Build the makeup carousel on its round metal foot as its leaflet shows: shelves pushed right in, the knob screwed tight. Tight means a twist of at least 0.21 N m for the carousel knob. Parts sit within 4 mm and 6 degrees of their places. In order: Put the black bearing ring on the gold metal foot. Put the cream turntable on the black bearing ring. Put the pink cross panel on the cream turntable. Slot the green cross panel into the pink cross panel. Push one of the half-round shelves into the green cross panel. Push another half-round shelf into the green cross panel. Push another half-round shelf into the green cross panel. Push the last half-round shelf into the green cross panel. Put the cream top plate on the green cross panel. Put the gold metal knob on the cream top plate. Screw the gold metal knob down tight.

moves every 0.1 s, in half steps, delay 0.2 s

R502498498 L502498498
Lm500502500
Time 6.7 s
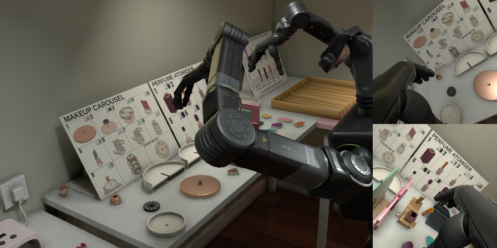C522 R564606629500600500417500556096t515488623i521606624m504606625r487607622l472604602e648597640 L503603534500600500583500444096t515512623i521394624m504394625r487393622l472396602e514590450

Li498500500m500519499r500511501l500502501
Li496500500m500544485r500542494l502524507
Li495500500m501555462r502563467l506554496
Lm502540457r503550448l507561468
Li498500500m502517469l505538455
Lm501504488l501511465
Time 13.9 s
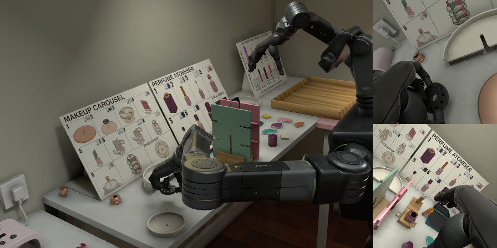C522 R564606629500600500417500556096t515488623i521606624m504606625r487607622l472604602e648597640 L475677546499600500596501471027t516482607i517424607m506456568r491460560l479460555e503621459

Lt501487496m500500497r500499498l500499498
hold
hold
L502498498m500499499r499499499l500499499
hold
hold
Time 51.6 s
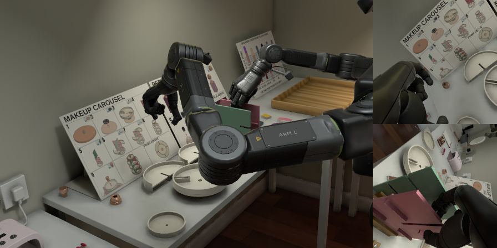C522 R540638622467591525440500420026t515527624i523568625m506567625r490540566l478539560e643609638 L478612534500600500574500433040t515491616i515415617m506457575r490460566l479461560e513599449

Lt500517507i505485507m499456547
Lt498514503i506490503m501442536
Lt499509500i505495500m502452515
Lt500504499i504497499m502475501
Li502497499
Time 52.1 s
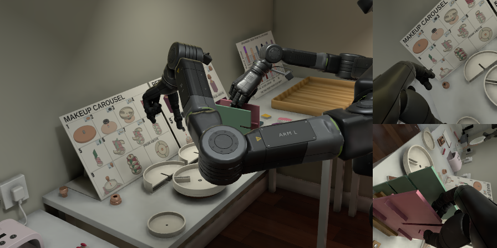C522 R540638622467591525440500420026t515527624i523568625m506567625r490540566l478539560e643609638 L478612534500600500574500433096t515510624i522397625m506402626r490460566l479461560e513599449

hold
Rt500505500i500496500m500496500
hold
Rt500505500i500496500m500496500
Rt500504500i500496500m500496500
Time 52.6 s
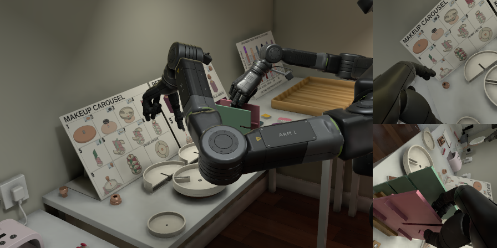C522 R540638622467591525440500420020t515530624i523565625m506564625r490540566l478539560e643609638 L478612534500600500574500433096t515512623i524395625m507394625r490460566l479461560e513599449

Rt500504500i500496500m500496500
Rt500504500i500496500m500496500
Rt500504500i500496500m500496500
Rt500504500i500496500m500496500
Rt500504500i500496500m500495500
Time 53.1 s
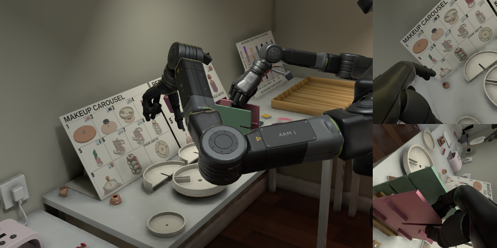C522 R540638622467591525440500420008t515536624i523559625m506559625r490540566l478539560e643609638 L478612534500600500574500433096t515512623i524395625m507394625r490460566l479461560e513599449

Rt500504500i500495500m500495500
Rt500499500i500495500m500501500
Rt500505498i500499499m500498499
Rt501513495i499497498m500495497r500500497l501500498
Rt502520492i498494496m500492496
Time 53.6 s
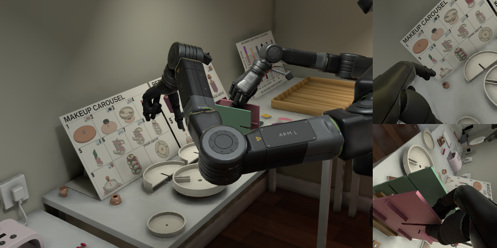C522 R540638622467591525440500420004t515537625i524555626m506556625r490540566l478539560e643609638 L478612534500600500574500433096t515512623i524395625m507394625r490460566l479461560e513599449

R502492498t501519493i498492497m499492496r500500497l501501497
R502480498r500500497
R502462498m499491496r500500497l501500497
R500446498r500500497l500500498
R510432501i498491496r500500497l500500498
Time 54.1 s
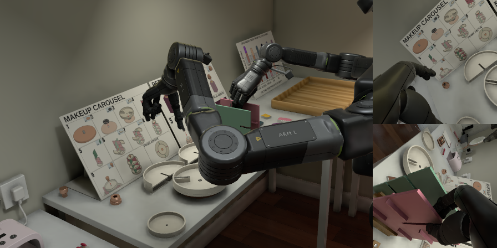C522 R540635622467591525440500420000t516540624i523555625m506555625r490540562l479540556e642608638 L478612534500600500574500433096t515512623i524395625m507394625r490460566l479461560e513599449

R524422505t501517493r500501497l500500498
R545414510e525464507
R563410514i499492497r500501498l500501498e539460509
R574408518e549460508
R576410518
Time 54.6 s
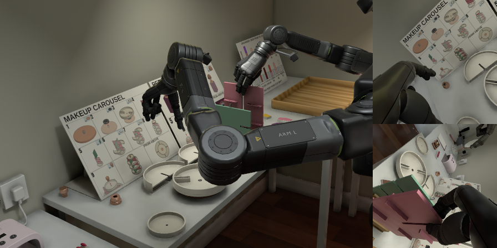C522 R547617624467591526440500420000t516540624i523555625m506555625r490541558l478540553e646601639 L478612534500600500574500433096t515512623i524395625m507394625r490460566l479461560e513599449

R576408520r500501499l500501499
R576408520
R563426514
R535458507r500501499
hold
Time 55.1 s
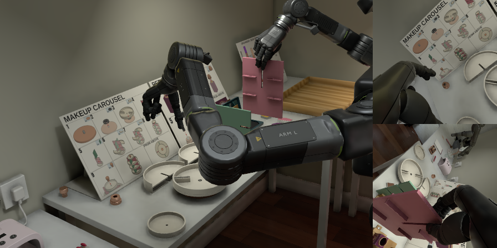C522 R564597629466591525440500420000t516540624i523555625m506555625r490542556l478542551e657594640 L478612534500600500574500433096t515512623i524395625m507394625r490460566l479461560e512599449

R500496500
hold
B501501499
B506505493
B515513482
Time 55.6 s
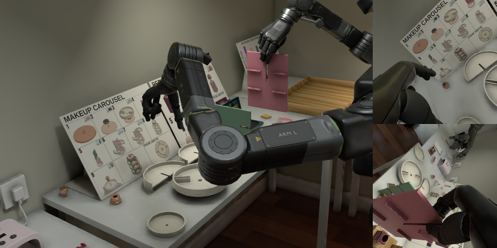C522 R565596629467591525440500420000t516540624i523555625m506555625r490542556l478542551e657593640 L478612534500600500574500433096t515512623i524395625m507394625r490460566l479461560e512599449

B527522469
B537530458
B545536450
B549538446
B550538445
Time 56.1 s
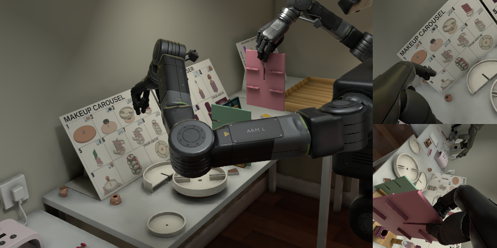C522 R561596634470591529431500428000t516540624i523555625m506555625r490542556l478542551e653593635 L464612550499600500566500425096t515512623i524395625m507394625r490460566l479461560e488599461

B546536449
Rt500516494m499490495r499501500 B540532455
B532525464
B520516477
B509507490
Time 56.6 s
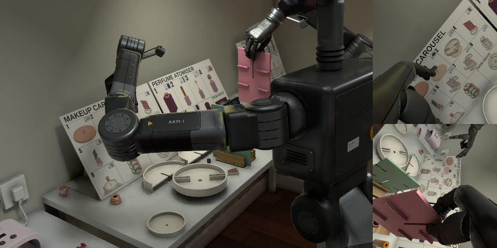C522 R554596643476591534419500441000t516540624i523555625m506555625r490543556l478542551e647593628 L444613577500600500552500415096t515512623i524395625m507394625r490460566l479461560e454599486

hold
hold
R502498498
hold
hold
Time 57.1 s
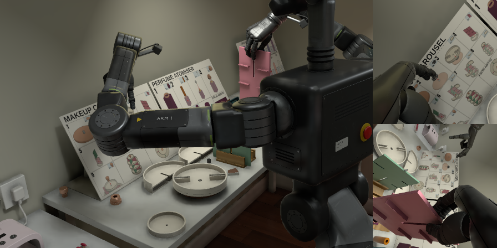C522 R556595644476591534418500442000t516539624i523555625m506555625r490543556l478542551e646593627 L444611580499600500551501414096t515512623i524395625m507394625r490460566l479461560e450599488

hold
hold
hold
hold
hold
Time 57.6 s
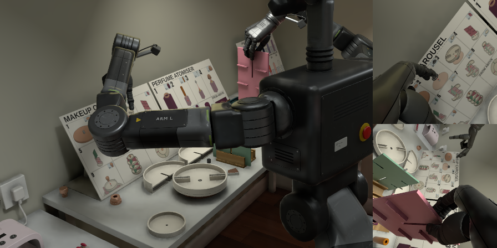C522 R555596644476591534418500442000t516539624i523555625m506555625r490543556l478542551e646593627 L443612580500600500551500414096t515512623i524395625m507394625r490460566l479461560e450599489

L539502507499514504500t500493501i500503501m500504500
L583504517499528508500t500488501i500509501m500509500
L612506525496538512500t499485501i500512501m500513501
L612504525496538512500t499487500i500510499m500513500
L610504524497538510500t500487500i500509499m500512500
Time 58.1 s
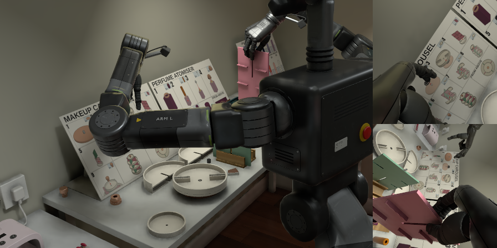C522 R555596644476591534418500442000t516539624i523555625m506555625r490543556l478542551e646593627 L455613583495600500538501407082t515500624i524405626m507402625r490460566l479461560e451600492

L610504522499538510500t500487500i500510500m500512500
L610506522499538510500t500485500i500513500m500512500
L610506522499538510500t500488500i500512500m500512500e513494552
L610506522499538510500t500491500i500512500m500512500
L610504522501538510500t500493500i500512500m500512500
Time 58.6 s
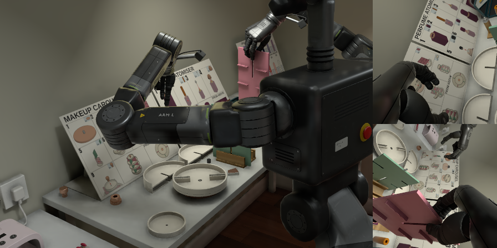C522 R555596644476591534418500442000t516539624i523555625m506555625r490543556l478542551e646593627 L482615589486599500507501400043t515480624i524422625m507422625r490460566l479461560e453600503

L610506522501538510500t500497499i500503499m500502499
L608506522503538510500t500501500i500502500m500501500
L608506520503538510500t500500499i500501500m500501500
L608506520505538511500t501491498i499506499m500507499r500500499l500500499
L608506520505538511500t500499500i500502500m500502500r500500501l501500500
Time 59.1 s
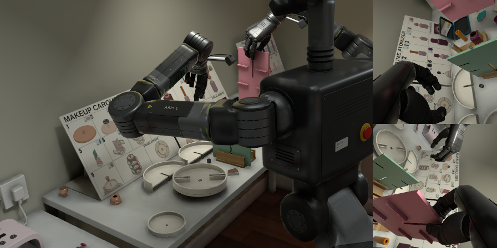C522 R555596645476591534418500442000t516539624i523555625m506555625r490543556l478542551e646593627 L507617596478597507475501403029t515475624i524431625m507430625r490460566l479461560e459600518

L608506520505538509500t500499500i500501500m500501500r500500501
L608506520505538509500t500492499i500504500m500504499r500500498l500499498
L600510521505536509500t500500501i500501500m500501500r499500500l500499500
Rt499517493 L574526520503528508500t501494499i500503499m500504499r500500498l500500499
L540542517501520504500t500506501i500497500m500497501r500500501l500500501e521516521
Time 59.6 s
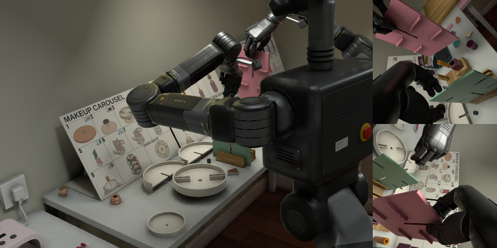C522 R555596645476591534418500442000t516539624i523555625m506555625r490543556l478542551e646593627 L533619602473595518446501416016t515467623i523436625m507436624r490460565l479460558e470599534

L513536510502510502500l500501501
L502516502i500497501
Lr500500501
hold
hold
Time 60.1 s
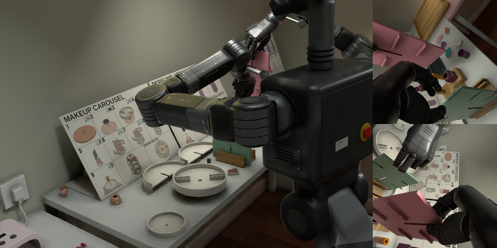C522 R555596644476591534418500442000t515540624i523555625m506555625r490543556l478542551e646593627 L538625605472594521439500421024t515473624i523433625m507434625r490460566l478461560e472602536

hold
hold
L495498493
hold
hold
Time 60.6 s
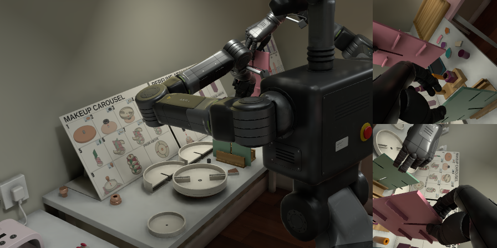C522 R555596645476591534418500442000t515540624i523555625m506555625r490543556l478542551e646593627 L538625605473594521439500421024t515473624i523433625m507434625r490460566l478461560e472602536

hold
hold
L496520503
L493542509
L489552511
L489542507500500498500
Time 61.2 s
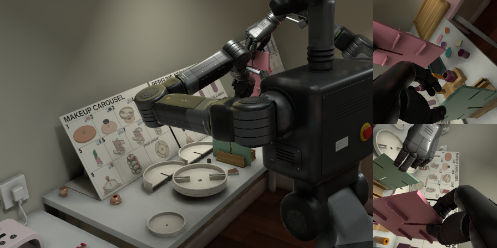C522 R555596644476591534418500442000t515540624i523555625m506555625r490543556l478542551e646593627 L538627605472594521439500421024t515473624i523433625m507434625r490460566l478461560e472604535

L491532505
L494526503
L496516501
hold
hold
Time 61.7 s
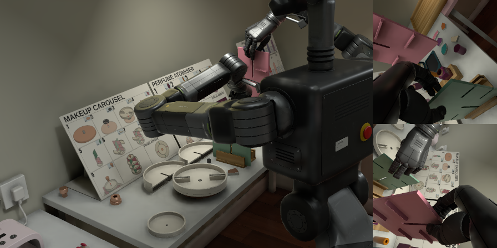C522 R555596644476591534418500442000t515540624i523555625m506555625r490543556l478542551e646593627 L536637607473594521439500421024t515473624i523433625m507434625r490460566l478461560e471609534

hold
Rt499516494m500490494 Lt500496500i500505500m500505500
hold
Lt500496500i500505500m500505500
Lt500496500i500505500m500505500
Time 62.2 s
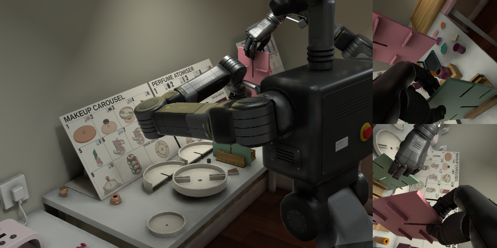C522 R555596645476591534418500442000t515539624i523555625m506555625r490543556l478542551e646593627 L535637607473594521439500421018t515470624i523437625m507437625r490460566l478461560e471610534

Li500505500m500505500
Lt500497500i500505500m500505500
Lt500496500i500506500m500505500
Li500506500m500505500
Lt499496500i500505500m500505500
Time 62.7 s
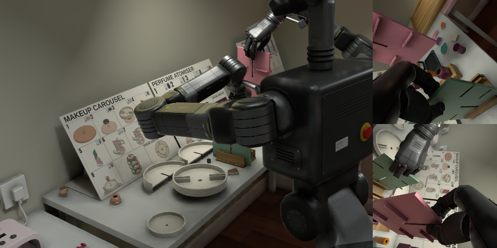C522 R555596645476591534418500442000t515539624i523554625m507555625r490543556l478542551e646593627 L535637607473594521439500421006t516465624i524444626m507444625r490460566l478461560e471609534

Lt500497499i500502499m500502499
Lt501490496i499504497m499503497r500499498l501499498
Lt502483494i498507497m499506496r500500497
L498492498t502483494i498508497m499507496r500500497l501499497
L499478496r500500497
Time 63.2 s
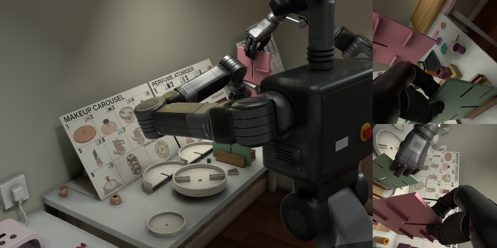C522 R555596645476591534418500442000t515539624i523554625m507555625r490543556l478542551e646593627 L535637607473594521439500421002t515463624i524447625m506447625r490459564l479461558e471610534

L499462496i498509496m499508496r500500497l500500498
L501446496r500500497l500500498
Rt500517494 L500428498r500500497l500500498
L500410498
L493398491r500499497l500499498
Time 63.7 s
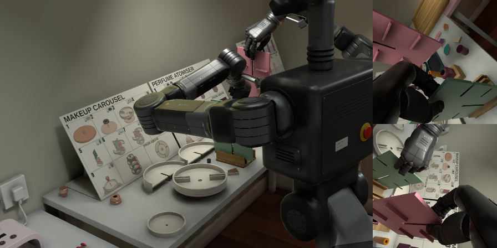C522 R555596644476591534418500442000t515539624i523554625m507555625r490543556l478542551e646593627 L535628607473594521439500421001t516463624i524447625m506447625r490460560l479460555e471604535

L476394483
L450408467
L422432451r500499498l500499498
L403458441e445488426
L395474438e443500414
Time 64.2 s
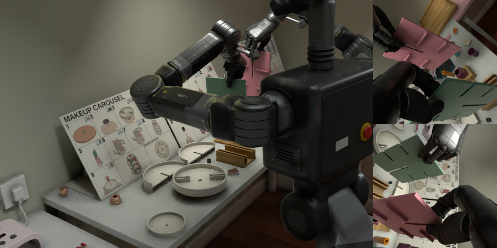C522 R555596645476591534418500442000t515539624i523554625m507555625r490543556l478542551e646593627 L527607603474594521439501421001t515463624i524447625m506447625r490459557l478459552e467593531

L393480436t501484494r499498499
L397484436
L397486436
L395486438
L393484438
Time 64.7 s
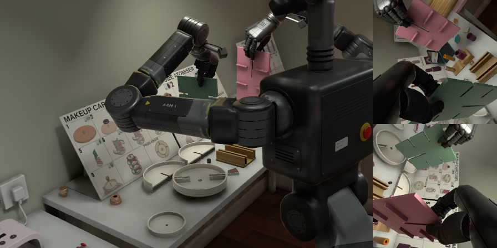C522 R555596644476591534418500442000t515539624i523554625m507555625r490543556l478542551e646593627 L502602588474594521439501421001t515463624i524447625m506447625r490457555l478458551e455595509

L393484436
L395484436
L397486436
L395484438
L395484438e498496425
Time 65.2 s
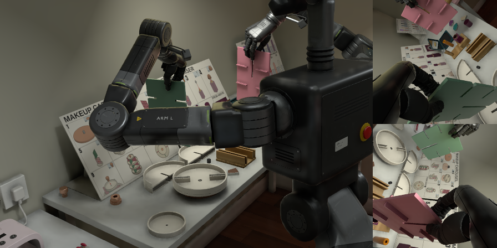C522 R555596644476591534418500442000t515539624i523554625m507555625r490543556l478542551e646593627 L477599573474594521439501421001t515463624i524447625m506447625r490457555l478458551e450598487

L395484438
L395484436
Rt501517493i499493498 L395484436
L397484438
L420488451
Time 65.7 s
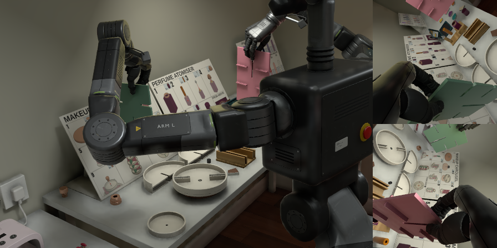C522 R555596644476591534418500442000t515539624i523555625m507555625r490543556l478542551e646593627 L451596559474594521439501421001t515463624i524447625m506447625r490457555l478458551e450598471

L457492472
hold
hold
hold
L502496498500500502500
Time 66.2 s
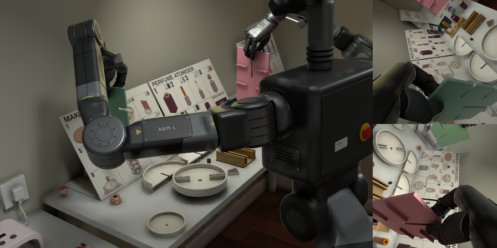C522 R555596644476591534418500442000t516539624i524554625m507555625r490543556l478542551e646593627 L440595552474594521439501421001t515463624i524447625m506447625r490457555l478458551e451597468

hold
R489500478500494500500
R465504445500482500500
R444510416500470500500
R436510405500466500500
